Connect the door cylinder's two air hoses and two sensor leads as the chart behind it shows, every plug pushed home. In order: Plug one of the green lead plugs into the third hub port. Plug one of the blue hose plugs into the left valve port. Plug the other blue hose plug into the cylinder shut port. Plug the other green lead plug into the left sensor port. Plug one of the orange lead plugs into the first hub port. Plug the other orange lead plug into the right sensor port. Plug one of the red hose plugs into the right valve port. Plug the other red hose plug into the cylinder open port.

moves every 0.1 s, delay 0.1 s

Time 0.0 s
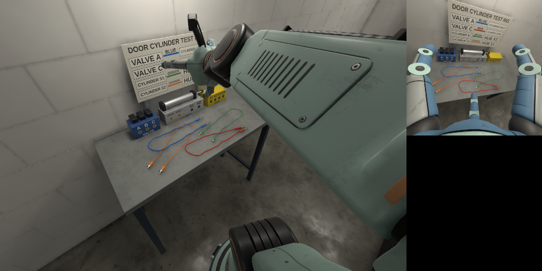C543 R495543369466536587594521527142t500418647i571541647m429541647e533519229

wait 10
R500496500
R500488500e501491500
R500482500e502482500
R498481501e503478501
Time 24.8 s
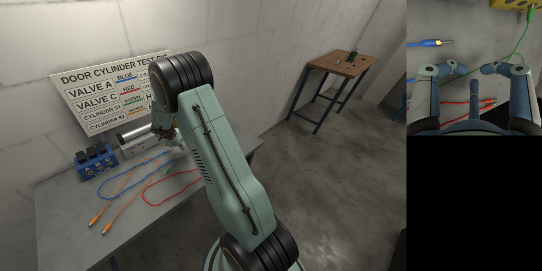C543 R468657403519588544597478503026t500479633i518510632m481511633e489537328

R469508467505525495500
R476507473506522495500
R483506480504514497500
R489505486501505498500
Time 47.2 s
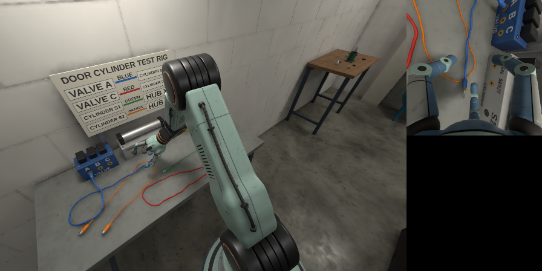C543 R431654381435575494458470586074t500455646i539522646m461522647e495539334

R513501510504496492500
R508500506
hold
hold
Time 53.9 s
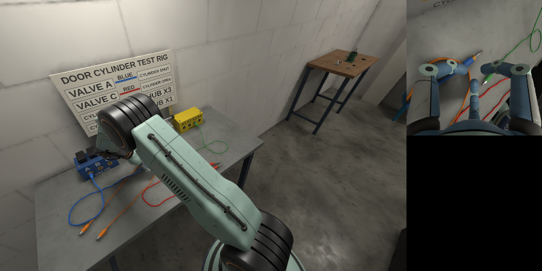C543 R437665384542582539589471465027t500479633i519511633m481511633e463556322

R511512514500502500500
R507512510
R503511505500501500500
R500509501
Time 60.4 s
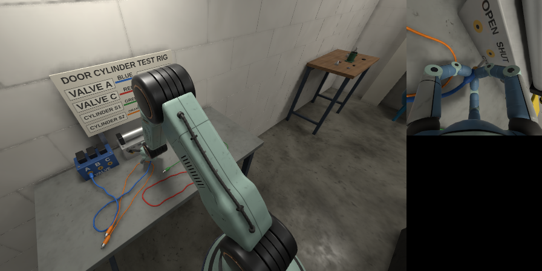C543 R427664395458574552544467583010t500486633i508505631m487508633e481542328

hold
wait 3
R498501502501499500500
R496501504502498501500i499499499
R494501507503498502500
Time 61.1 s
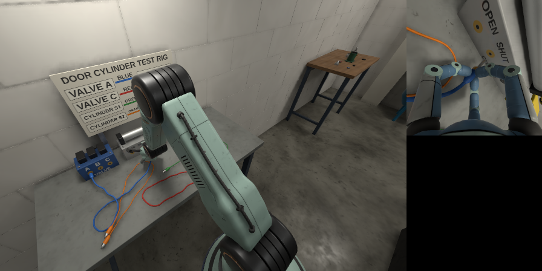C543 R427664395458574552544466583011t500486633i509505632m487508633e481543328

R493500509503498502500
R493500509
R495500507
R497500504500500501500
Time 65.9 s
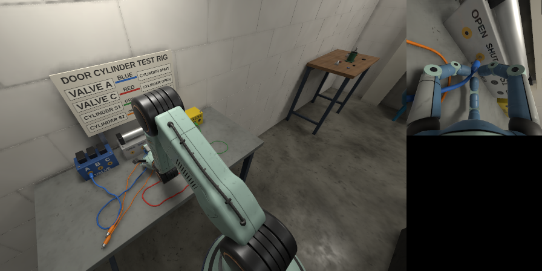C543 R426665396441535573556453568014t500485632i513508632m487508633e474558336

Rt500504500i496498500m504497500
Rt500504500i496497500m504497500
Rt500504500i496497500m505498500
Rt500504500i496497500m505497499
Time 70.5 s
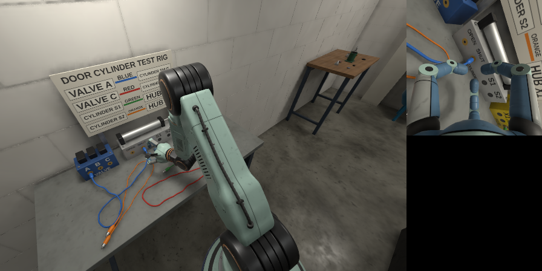C543 R437651389420536548533458585027t500479632i519511633m481511633e493544339

R522497500499476500500
R523499501501475497500
R522500501503474495500
R521500502504472493500
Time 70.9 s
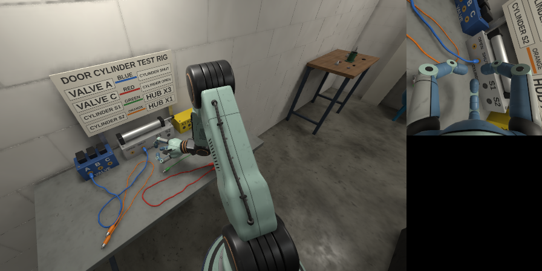C543 R446650388409537518501458591027t500479632i519511633m481511633e507545345

R520500503505472490500
R518501503506474488500
R516501502507475487500
R514501502508475486500
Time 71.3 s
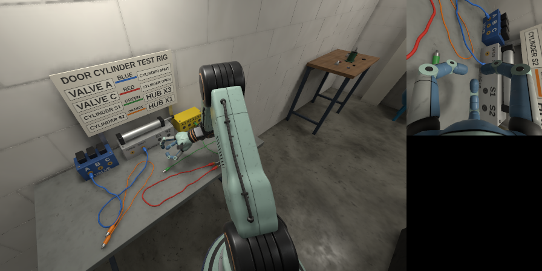C543 R455651387415550485460455580027t500479632i519511633m481511633e513547348

R512501502508476484500
R511501501507477484500
R510500500507478484500
R508500500507481484500
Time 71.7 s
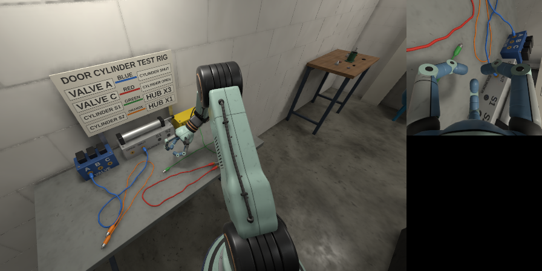C543 R462652387437570465426460553027t500479632i519511633m481511633e510547348

R507500501505487488500
R506500500503493493500
R505500500
R502500500500499499500
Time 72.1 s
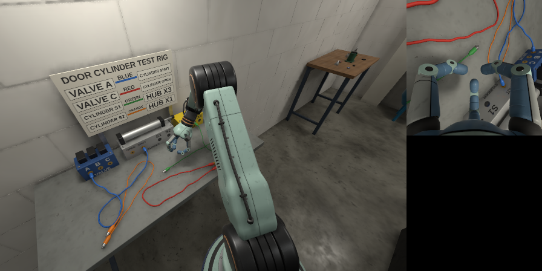C543 R466652387458582460411471534027t500479632i519511633m481511633e507546346

R500500500
hold
hold
R497504497
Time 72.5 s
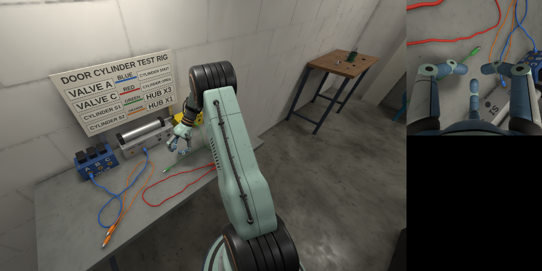C543 R466652387459582460410472533027t500479632i519511633m481511633e507546346

R493509493
R488516489500499500500
R485521485
R484523483
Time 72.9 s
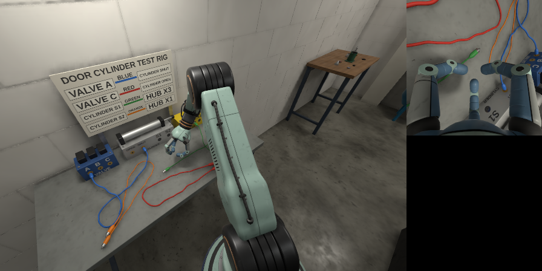C543 R463656384460582460410472533027t500479632i519511633m481511633e505547346

R484523483500499500500
R486522485
R488521487
R492518491
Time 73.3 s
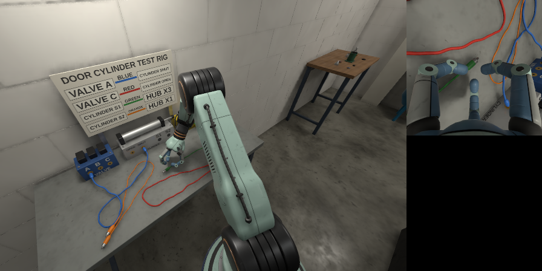C543 R457666377460582459409472531027t500479632i519511633m481511633e499550347

R495515495
R498510498
R500507500
hold
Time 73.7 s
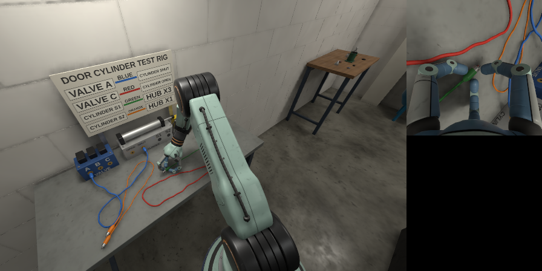C543 R454673375460582459409472532027t500479632i519511633m481511633e497554348

hold
hold
Rt500500501
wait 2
R500501500t500505500i496498500m504497500
R500502500
Rt500505500i496497500m504497500
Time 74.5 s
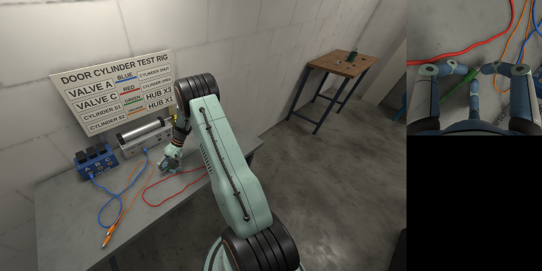C543 R454673375460582459409472532025t500480633i518511633m482510633e497554348

Rt500504500i496497500m504497500
Rt500504500i496497500m504497500
Rt500499500i499500500m500499500
R500500500t500501498i497499498m503498498
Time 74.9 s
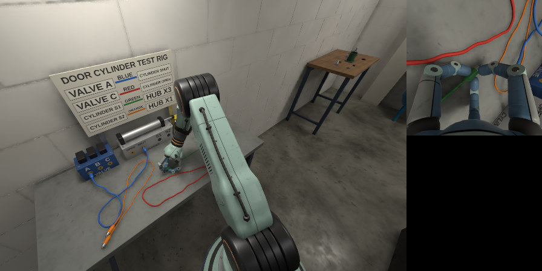C543 R454674375460582459409472532016t500485633i514508633m486508633e497555348

R500499500t500503497i495498496m504497496
R500495500i496498497
R500490500m504498498
R500486500i499499501m503498499
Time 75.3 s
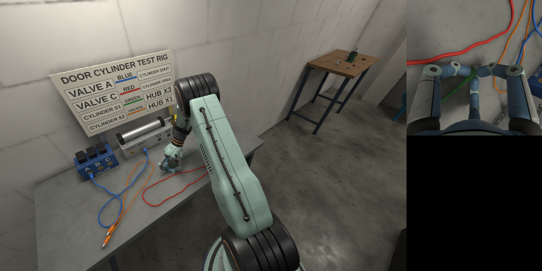C543 R454673375460582459409472532012t500485632i511506630m488508632e497554348

R500485500i499499500m503497498
R500488500t500503498i498499499m504496497
R500492500
R500496500t500504498i498499499m504495497
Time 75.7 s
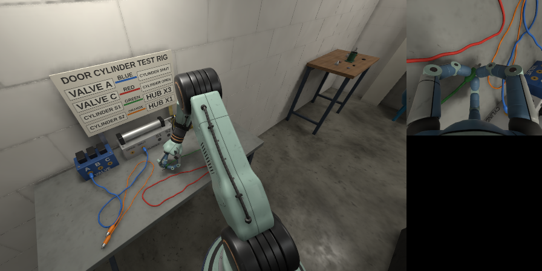C543 R454667375460582459409472532011t500485632i510506630m488508632e498550346

hold
hold
R499499501500503502500
R499497503500507504500
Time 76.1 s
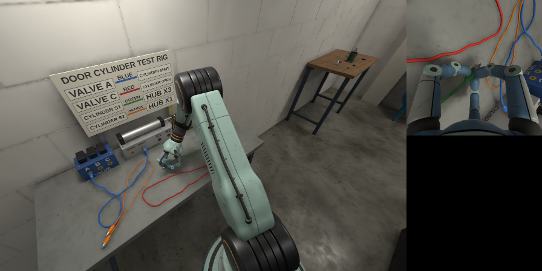C543 R454666375460582459409472532010t500485632i509505630m488508632e498549345

R499494505499513505500
R499492507499519507500i500500501m503494497
R499491509499522508500
R499491510499523508500
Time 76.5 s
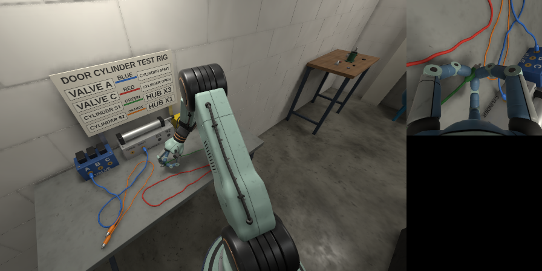C543 R453663377447578467420465548010t500485632i509505630m488508632e502547345

R498493511499523507500
R498493512500524506500
R499494513500525505500
R499495514500525505500m504494496
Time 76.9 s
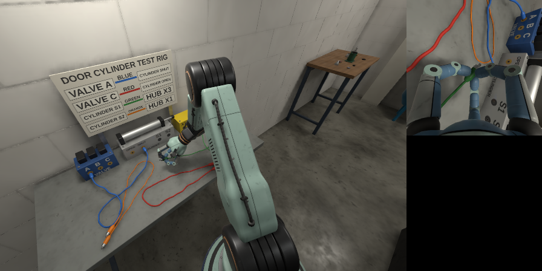C543 R452659383431571489446459573011t500485633i509505630m488508633e505542342

R498496516500524504500t500505497m505493495
R498498517500525503500m504493496
R497499518500525502500m505493495
R496500519500525501500t500506496i499499499
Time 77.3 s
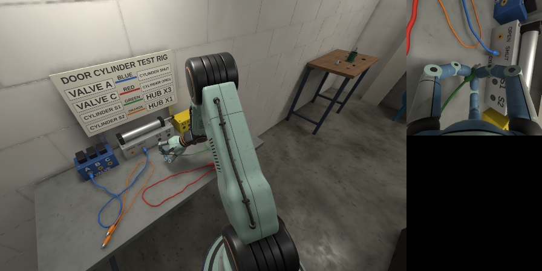C543 R451658390427567516479457588011t500485633i509505630m488508633e505539340

R495502521499525501500m506492494
R494504522499525501500
R493507524499525500500
R491508524498524500500
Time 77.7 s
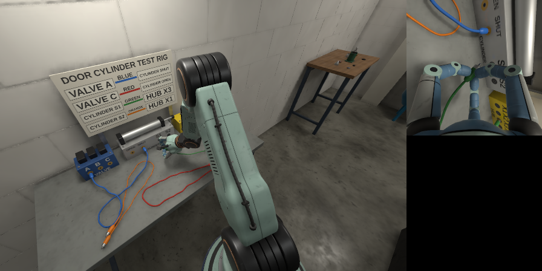C543 R450659400436566540514458590010t500485633i509505630m487507633e500539338

R489510524497523501500
R488510522498519502500
R490508516499511502500
R494505510
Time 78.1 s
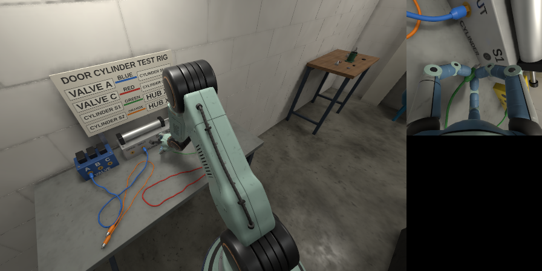C543 R446663411451567556543463582010t500485633i509505630m487507633e493544338

R497502505t500505497i501500501m505493495
R499500501501500500500t500504498i502501502m504494496
Rt500505497
hold
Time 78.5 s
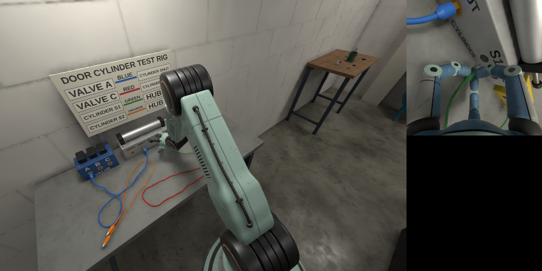C543 R444664413453567558546463581011t500485633i509505630m488507633e492546339

hold
hold
hold
R498501502i499499500
R497501505
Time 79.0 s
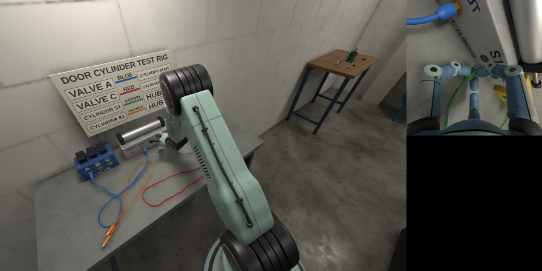C543 R444664414453566558546463580012t500485633i510506631m487507633e491546339

R495502507
R495502508500501500500
R495501507
R495500506
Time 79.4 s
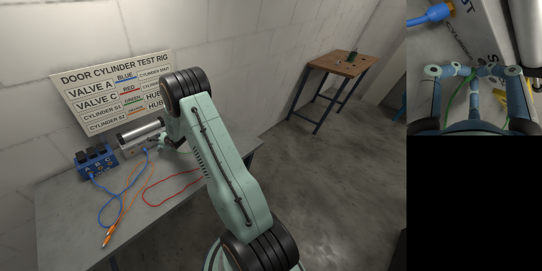C543 R442665417453567558547463580012t500485633i510505632m487507633e491548340

R497500504
R499500502
R499500501
Rt500504498i499500499m505496497
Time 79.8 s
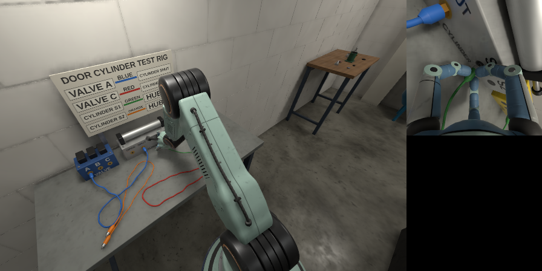C543 R441665418453567558547463580011t500485633i510505631m487507633e490549341

Ri498500498m506495496
Rt500505497i497499497m506495495
Rt500506496i496498497m508493494
R499499501501500500500t500510494i492495494m512491490
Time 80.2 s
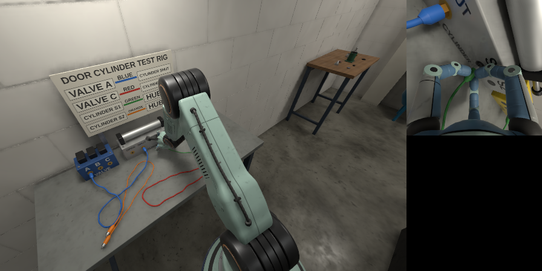C543 R441665418453567558547463580010t500485633i508504629m487507633e490549341

R499499501502500501500t500512492i491495493m515489487
R499498501504500503500
R499498502505500504500i495497497
R498497503505500504500t500513491i498499500m516489486
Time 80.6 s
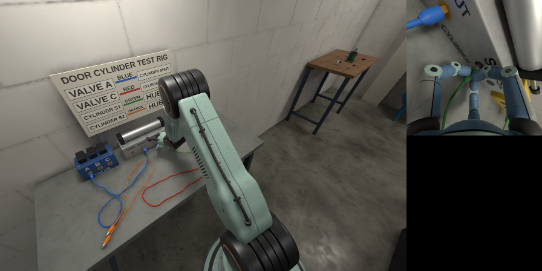C543 R441665418452563561548461579006t500485633i503502625m487507633e490549341

R498497503505500504500
R497497504504500504500i499499502
R497498504503500503500
hold
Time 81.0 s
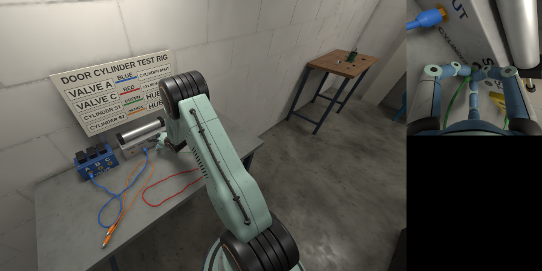C543 R440664419448557564550459577007t500485633i503502625m486507633e490551342

hold
R500501501500500500500
Rt500513490i499500502m516488486
R499500501
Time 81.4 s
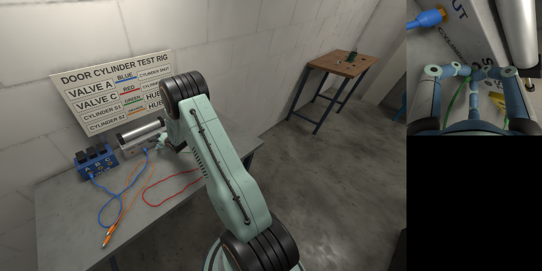C543 R441664418448557564550459576006t500485634i503502625m487507633e490551342

Rt499514489i500500503m516488485
hold
R500500500
Ri501500504m517488484
hold
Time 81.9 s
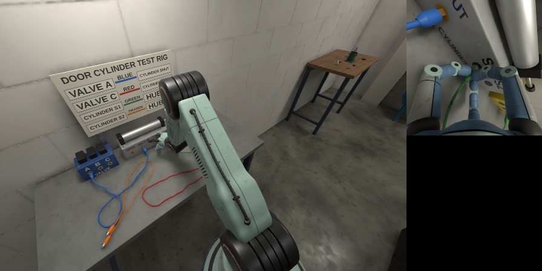C543 R441664418448556564550459576007t500485634i503502626m486507633e490551342

hold
Rt500511491i500500502m513490488
Rt500504497i499500500m505496496
Rt500499500i500500499m499500500
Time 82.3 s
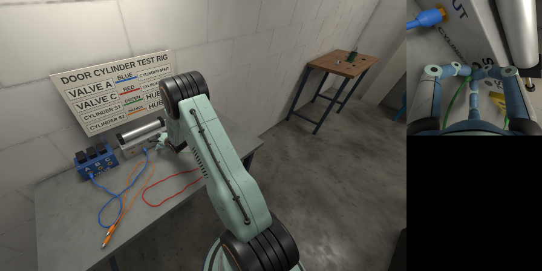C543 R441664418448556564550459576007t500485634i504502627m487507633e490551342

Rt500496500i502501499m497502500
Rt500495500i504502500m496502500
hold
Ri506503502m499500500
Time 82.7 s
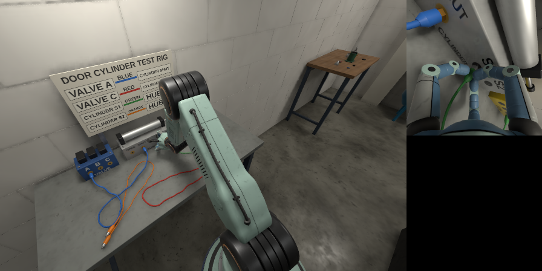C543 R441664418448556564550459576014t500481633i506503627m484509633e490551342

Rt500500499i506504504
Rt500501499i506504504
R501501499503500502500i505503504m501500500
R503502497507500505500t500501500
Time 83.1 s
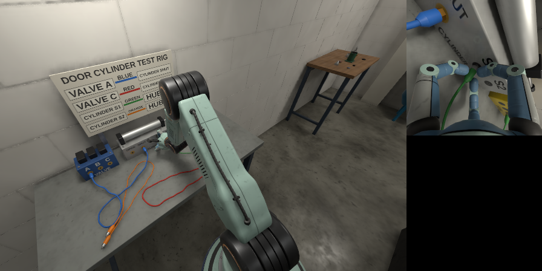C543 R441664418448556565550459576019t500481633i513507631m483509633e490551342

R506504493510500507500i502501501
R508505490511500509500
R507504491510500508500
R505503494508500505500
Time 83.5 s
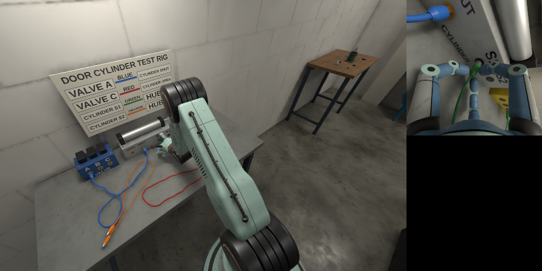C543 R443665415443540571555454570020t500481633i515509632m484509633e489556345

R503502496504500503500
hold
hold
Rt500505500i496498501m505498500
hold
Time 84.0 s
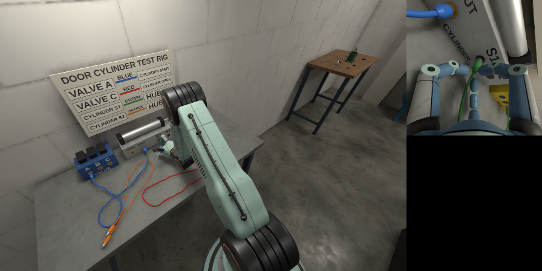C543 R444666414441534573557453567020t500481633i515509632m484509633e488560347

Rt500505500m505497500
Rt500505500i495497500m505497500
Rt500504500i495497500m505497500
Rt500505500i495497500m505497500
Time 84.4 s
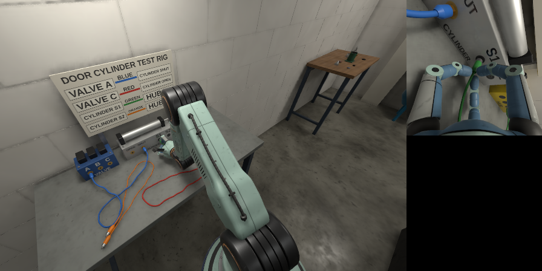C543 R444666414441534573557453567009t500487633i511506633m489506633e488560347

Rt500505499i495497499m505497499
Rt500505499i499500499m506497499
Rt500503498i496498497m504498497
Rt500505496i493496495m507496494
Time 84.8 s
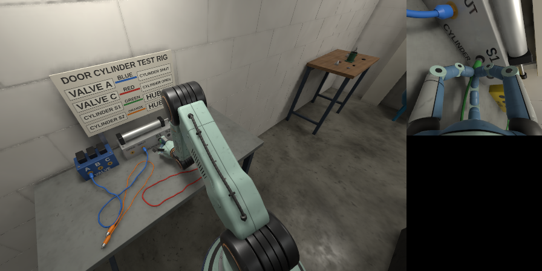C543 R444666414441534573557453567002t500491634i508505634m492505635e488560347

hold
R499499502m507495495
R499497502t500505497m508495495
R497497503t500506496i494496496m509494494
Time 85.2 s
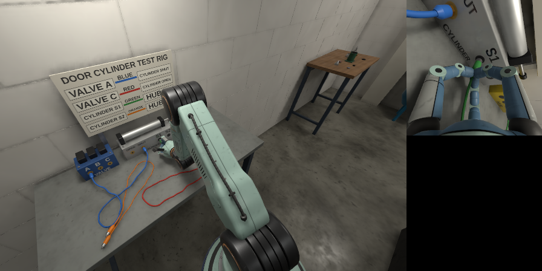C543 R444665414441534573557453567000t500491633i505503632m492505633e488560347

R496499505t500504497i496498497m507496495
R494500507m507496496
R493501508
R493501508
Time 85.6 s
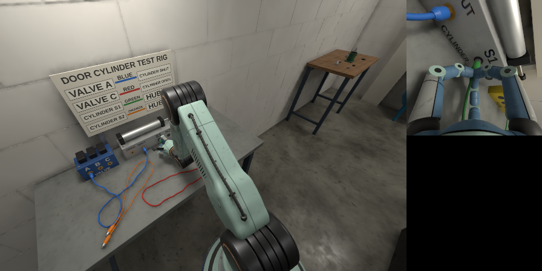C543 R443665415441535573557453568000t500491632i505503631m492505633e488559347

R493501508
hold
hold
R495500506t500503499i498499499m505497497
R495500505t500497500i504503501m499501499
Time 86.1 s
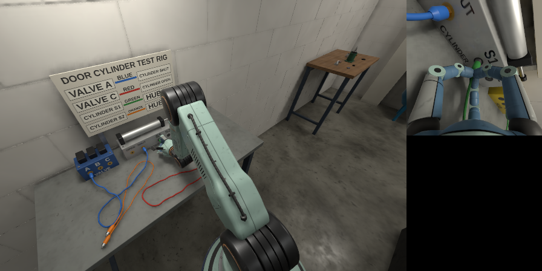C543 R443665416442535573557453568000t500491632i505502631m492504632e488560347

R496500504t500490501i511507502m492505500
R498500502t500489502i513508503m490506501
R501500499t500491501i514508504m490506501
R503498496i507504501m495503500
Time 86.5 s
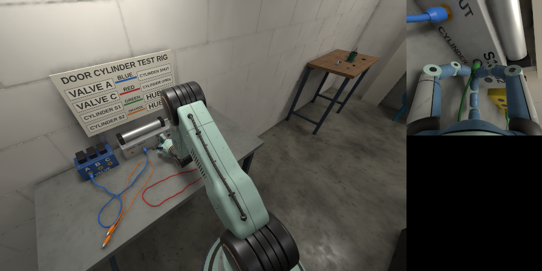C543 R443665416441534573557453567016t500483633i512507632m487508632e488560347

R504494494i502501500m498501500
R505491493
R508484490
R510479487500499500500
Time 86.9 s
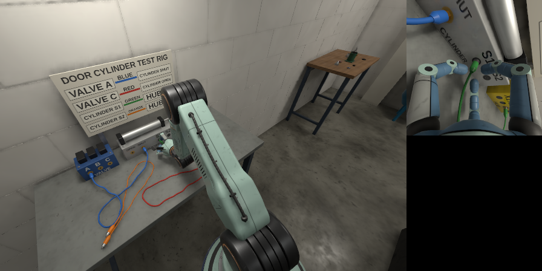C543 R444663414441534573557453567027t500478633i519511633m482511632e489557346

R509481483499496500500
R506486479497492499500
R501490468495484499500
R496493457493478498500
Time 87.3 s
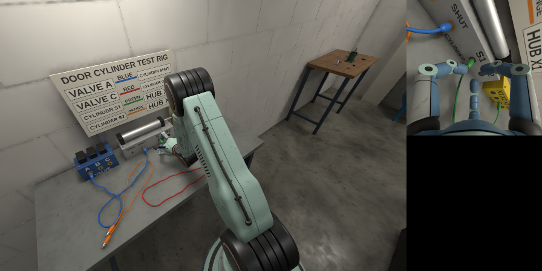C543 R448655406437536569552454572027t500478633i518511633m482511632e494548342

R492495450492474497500
R487498447492472497500
R483500447493472496500
R481502448494471496500
